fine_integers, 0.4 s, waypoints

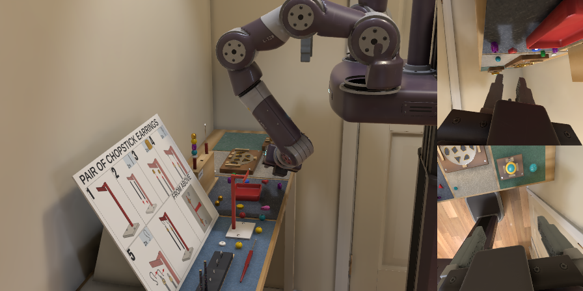R 238 -337 1128, 0 -1 -100, 0 -100 1, 94. L 295 9 878, 34 -80 -48, 93 23 28, 26. Base. Camera 117 1372 1389, 23 -92 -31, -97 -23 -2
23836,-33724,112754,31358,5,-72,9400,29526,933,87800,14406,15502,-5066,2587,0,0,0

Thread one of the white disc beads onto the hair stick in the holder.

23822,-33725,112760,31365,5,-61,9400,32526,139,90046,17240,14563,-607,2587,19,4,0
